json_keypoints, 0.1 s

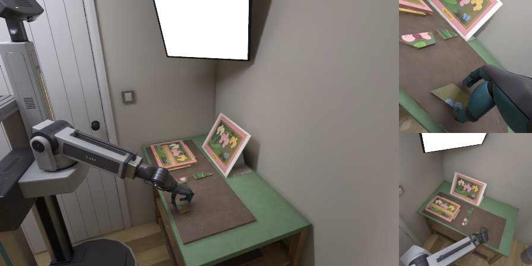R 592 -118 47, 0 0 -100, 94 33 0, 60, tips 15 10 122, 24 85 123, 6 85 123, -9 31 78, -19 32 70. Base. Camera 491 -1055 868, 18 89 -42, 98 -20 0
{"arm": {"points": [592.5, -118.5, 167.0, 554.6, -131.5, 47.0, 629.9, -105.3, 46.9], "thumb": [14.7, 10.0, 122.5], "index": [23.7, 84.6, 123.2], "middle": [6.2, 84.8, 123.2], "ring": [-9.0, 31.0, 78.2], "little": [-18.6, 32.4, 70.2]}, "base": [0.0, 0.0, 0.000]}

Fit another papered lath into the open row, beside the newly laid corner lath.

{"arm": {"points": [589.7, -117.7, 155.2, 551.8, -131.2, 35.2, 627.4, -104.2, 35.2], "thumb": [14.7, 9.9, 122.4], "index": [23.7, 85.3, 123.2], "ring": [-9.2, 30.9, 77.8], "little": [-18.1, 32.6, 70.7]}, "base": [-0.1, 0.0, 0.000]}
